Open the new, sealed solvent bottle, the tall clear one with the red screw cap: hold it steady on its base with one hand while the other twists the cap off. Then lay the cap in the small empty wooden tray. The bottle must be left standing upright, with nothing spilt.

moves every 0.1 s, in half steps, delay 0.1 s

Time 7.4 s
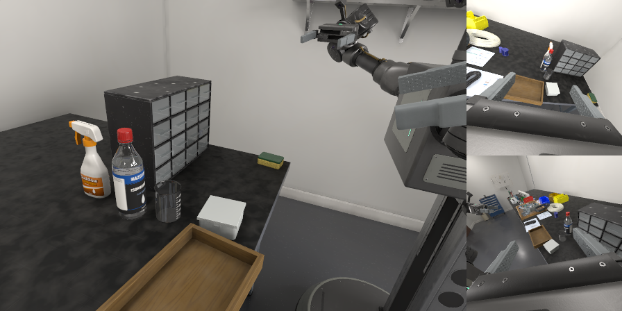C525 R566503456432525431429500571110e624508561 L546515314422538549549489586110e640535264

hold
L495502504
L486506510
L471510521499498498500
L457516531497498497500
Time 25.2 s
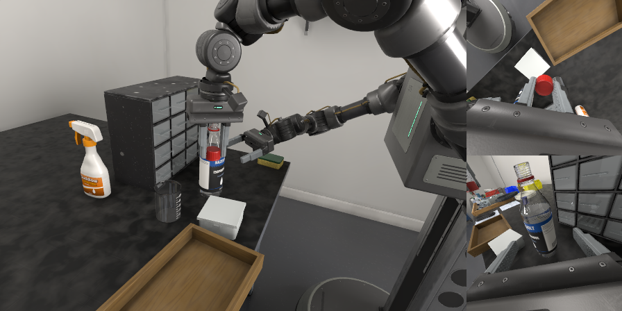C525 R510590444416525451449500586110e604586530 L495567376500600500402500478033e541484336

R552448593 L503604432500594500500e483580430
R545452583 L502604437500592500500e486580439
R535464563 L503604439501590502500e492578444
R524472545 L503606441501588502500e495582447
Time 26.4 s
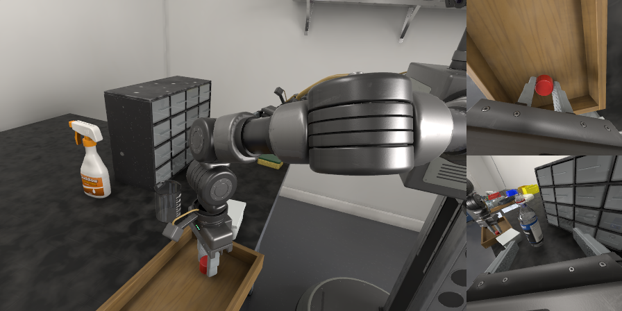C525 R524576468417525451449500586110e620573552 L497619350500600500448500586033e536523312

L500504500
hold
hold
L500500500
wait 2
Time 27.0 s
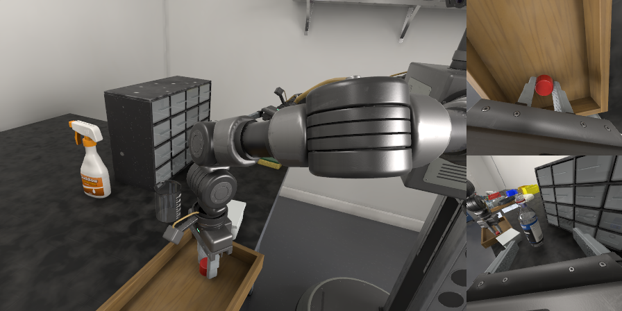C525 R524576468417525451449500586110e620574552 L497620350500600500448500586033e536524312

hold
L500500500500500500527
hold
hold
L500500500
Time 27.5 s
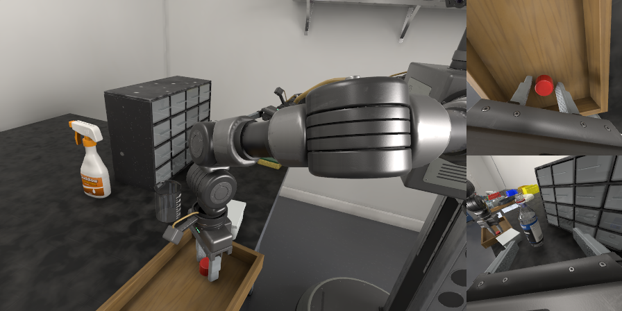C525 R524576468417525451449500586110e620574552 L497620350500600500448500586055e536524312

hold
L500492500500498500500
L500482500500496500500
L502462506501496502500
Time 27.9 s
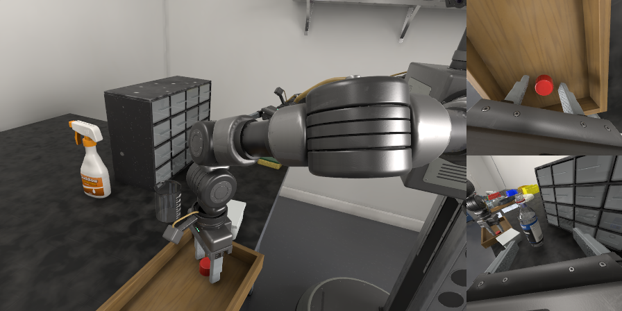C525 R524576468417525451449500586110e620573552 L496619350500600500447500585060e536523312

L502442514501496504500
L503424532502504508500
L504414555505512511500
L504412576507524517500
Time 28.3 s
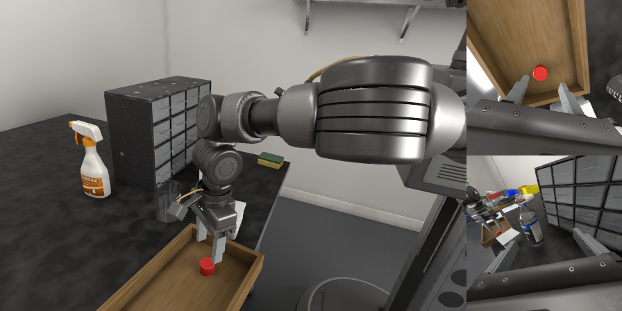C525 R524576468417525451449500586110e620574552 L497605356495600503449495586060e538516311

L504414591506532521500e501454518
L505414601507538525500e501448525
L507414600505538526500e500448529
L507414600504538526500e499450534
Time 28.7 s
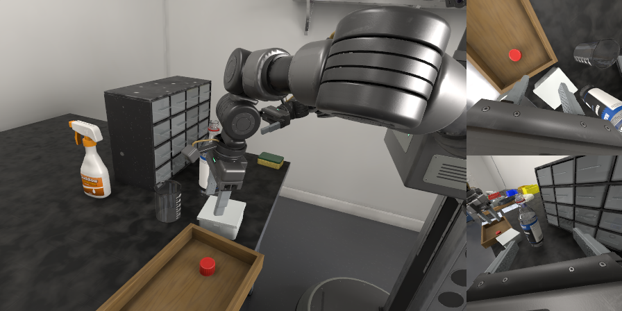C525 R524576468417525451449500586110e620573552 L498589373482598509470486594060e538509314

L507414600504538528500e500450542
L505418601502538529500
L505420603499538532500
L507426608496542537500
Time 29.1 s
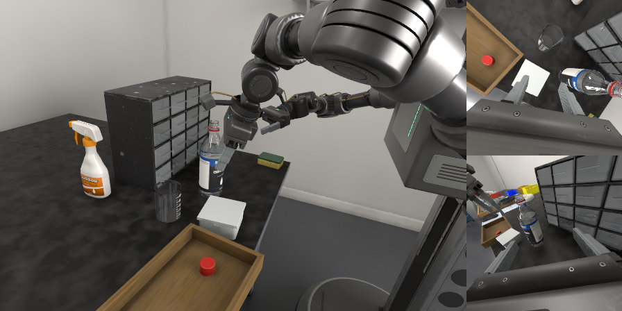C525 R524576468417525451449500586110e620574552 L499572394466592518500481598060e538498322

L506432613496546543500
L507444608492546544500e499462569
L504454599492542542500e501466568
L504466576493532533500
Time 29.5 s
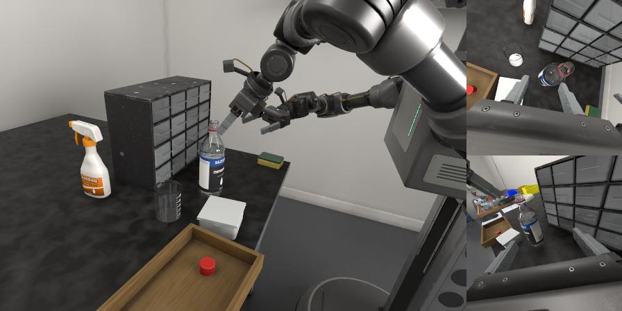C525 R524576468417525451449500586110e620574552 L500558418446579528538493592060e538488340

L502478549497520524500
L501488525498510513500
hold
hold
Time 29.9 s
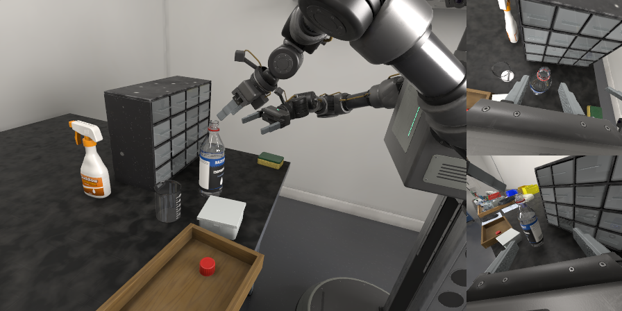C525 R524576468417525451449500586110e620574552 L501555425440573532547500588060e538486345

hold
L495508504
L487516506
L478528511
L471536515
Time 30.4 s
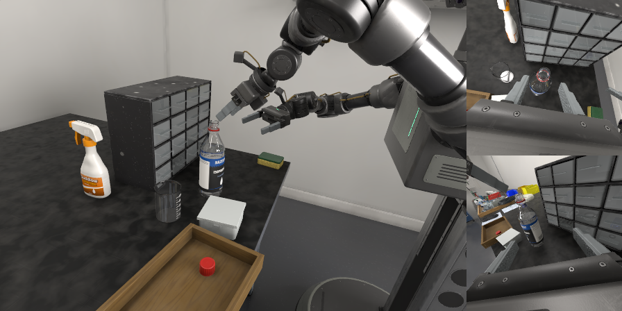C525 R524576468417525451449500586110e620574552 L500556426440573532547500588060e537487346

L468540520
L468538520
L475530514
L482522509
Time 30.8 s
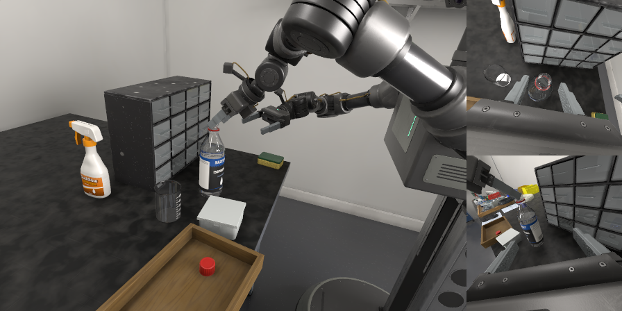C525 R524576468417525451449500586110e620574552 L493564430440573532547500588060e533494349

hold
hold
hold
L500500500500502500466
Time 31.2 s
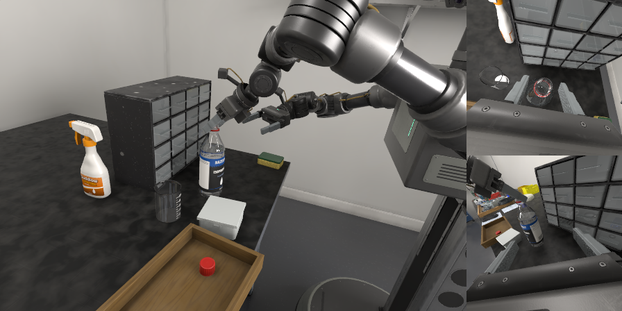C525 R524576468417525451449500586110e620574552 L491567431440573532547500588060e532496351

hold
hold
hold
hold
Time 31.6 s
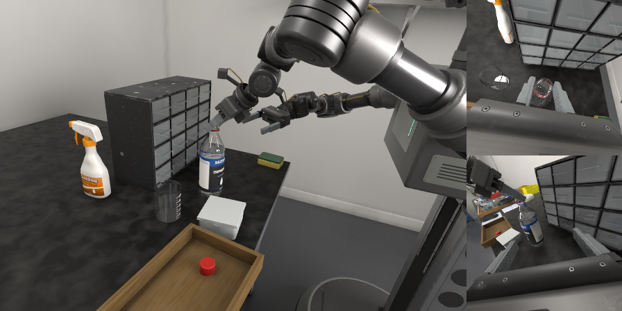C525 R524576468417525451449500586110e620574552 L491567431440573533548500588030e532496350

hold
hold
L502500499500500500495
hold
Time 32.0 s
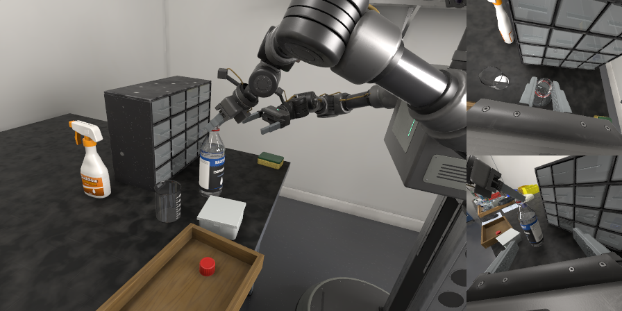C525 R524576468417525451449500586110e620574552 L491567431440573533548500588029e532496350

hold
hold
hold
hold
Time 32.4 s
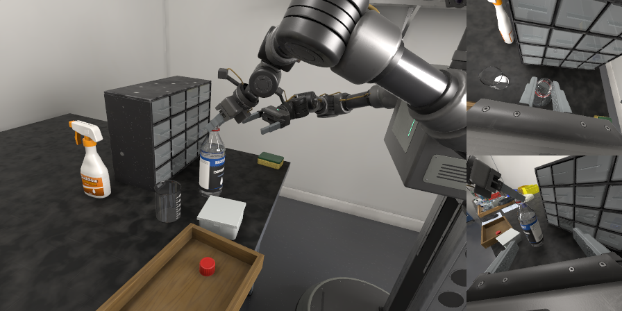C525 R524576468417525451449500586110e620574552 L491567431440573533548500588029e532496350

L500492500
L498482499
L488464493500498500500
L480446487
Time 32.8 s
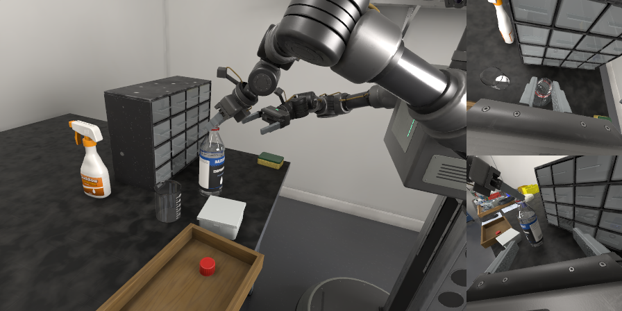C525 R524576468417525451449500586110e620574552 L490566430441574532548500588029e532496350

L473428481501496504500e518466482
L466420477503496503500e519464480
L454414470501494502500e521466479
L446414466500494500500e518472482
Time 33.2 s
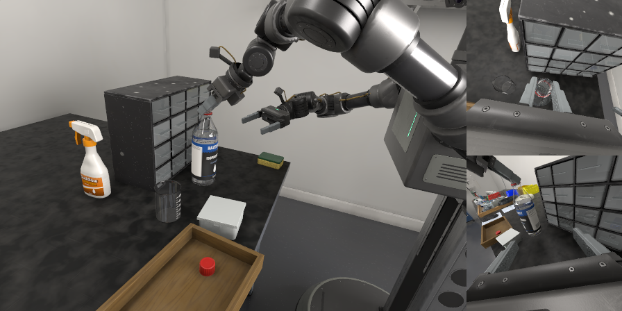C525 R524576468417525451449500586110e620573552 L484552427440573531546500589029e535490347

L441422463501492502500e515476487
L436430460502492501500e511482488
L431452456501492502500e505494494
L423464452501492502500e501500498
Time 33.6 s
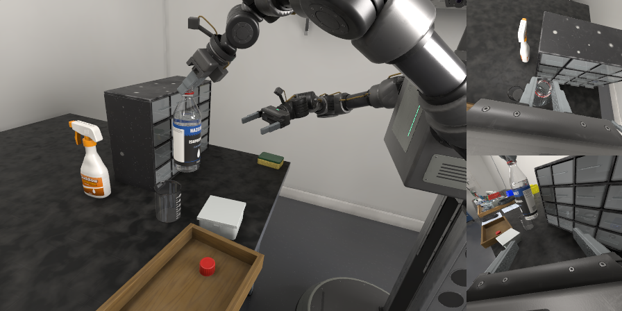C525 R524576468417525451449500586110e620573552 L471538419438574528541500591029e538486344

L420480448501490502500e494508502
L418488449501490502500e492514507
L420498448501490502500e488518510
L420506448501492502500e486520517
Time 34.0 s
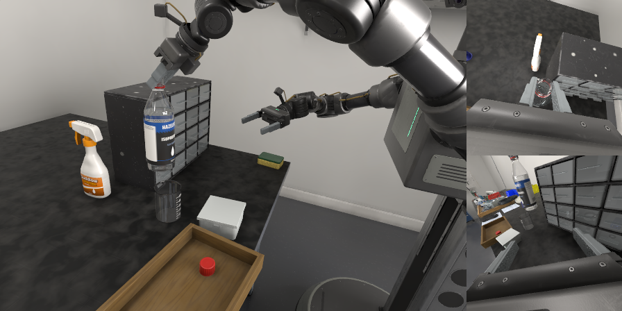C525 R524576468417525451449500586110e620573552 L454535409436573524535500594029e537487344

L431520456501492502500e482526516
L444536464501492502500e483530511
L464558477
L479574485
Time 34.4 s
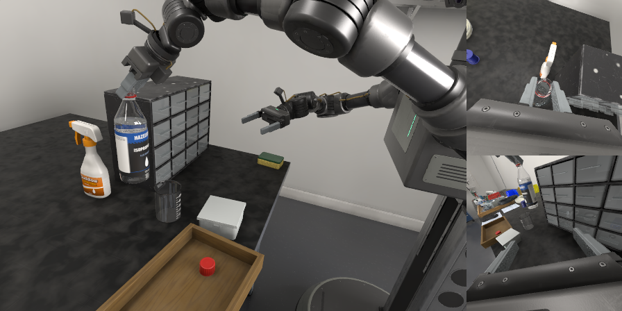C525 R524576468417525451449500586110e620573552 L439543400435573520530500595029e533494347

L492584494
L497584497
L501572498500498500500
L502556499
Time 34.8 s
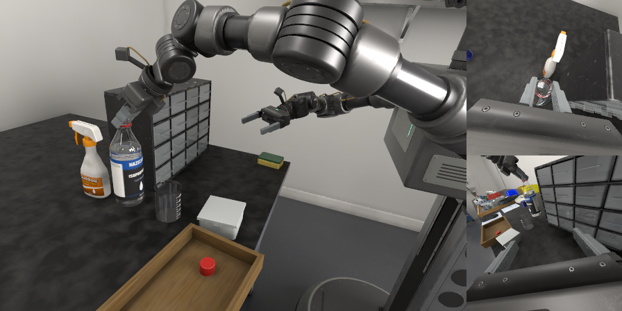C525 R524576468417525451449500586110e620573552 L438561398435573520529500596029e530504344

L504534501
L504522499
L504510499
hold
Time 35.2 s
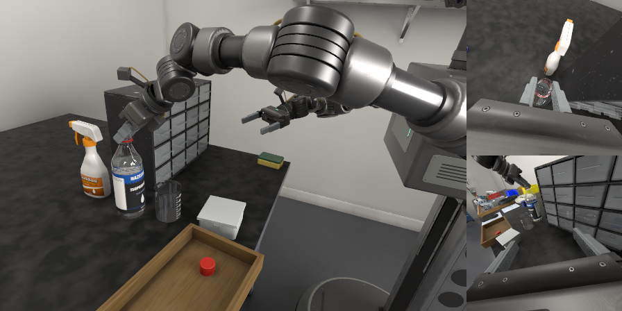C525 R524576468417525451449500586110e620573552 L438567399435573520529500596029e529507344

L504502499
hold
hold
L502496499500500500500
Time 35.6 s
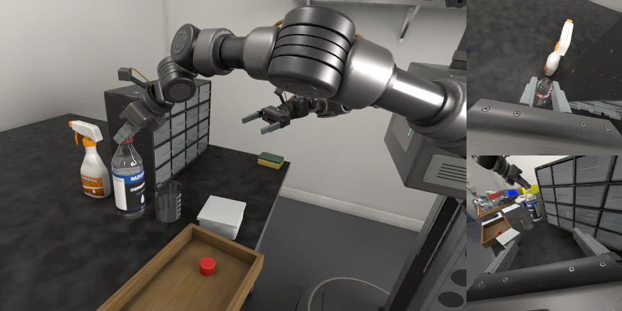C525 R524576468417525451449500586110e620573552 L438567398434573520529500596029e529508343

hold
hold
hold
hold
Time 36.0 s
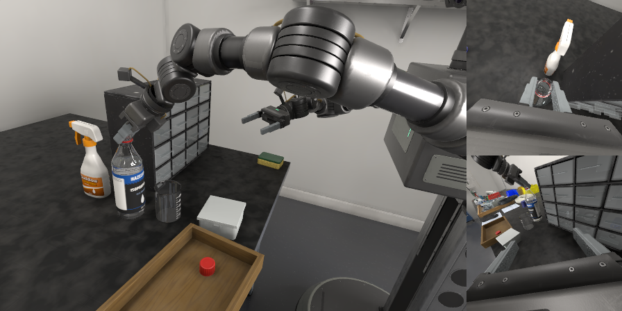C525 R524576468417525451449500586110e620574552 L438567398434573520529500596029e529507343

hold
hold
hold
hold
L502498499500500500531
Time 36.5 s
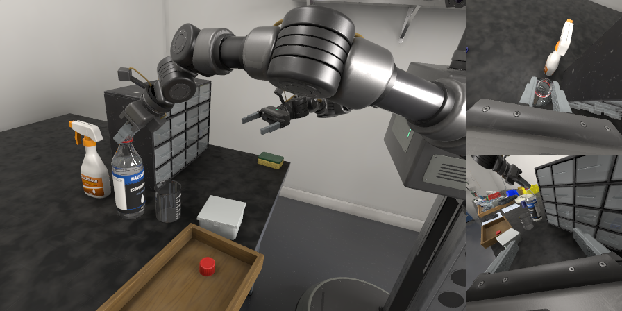C525 R524576468417525451449500586110e620574552 L438567398434573520529500596029e529507343

hold
hold
hold
hold
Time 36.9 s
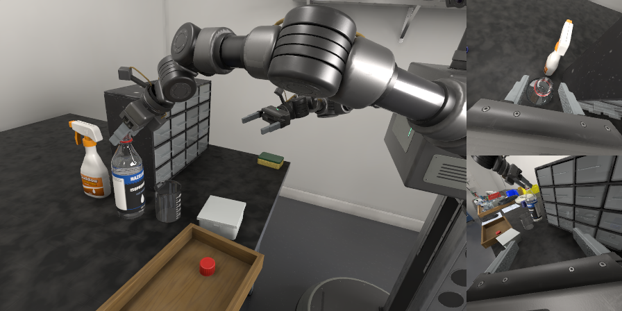C525 R524576468417525451449500586110e620573552 L438567398434573520529500596060e529507343

L506498498
L512492497
L527474492
L542454488
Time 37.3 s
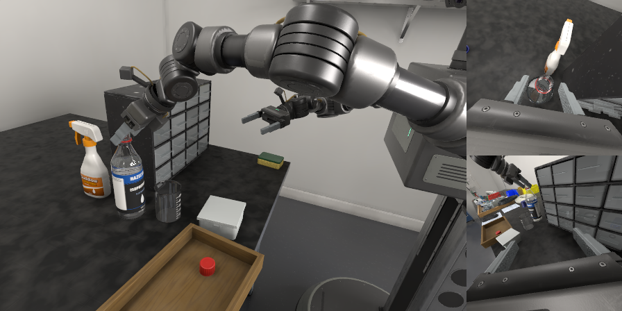C525 R524576468417525451449500586110e620574552 L439566398434573520529500596060e529507342

L556438484
L559432482499500498500
L558436483
L552442485
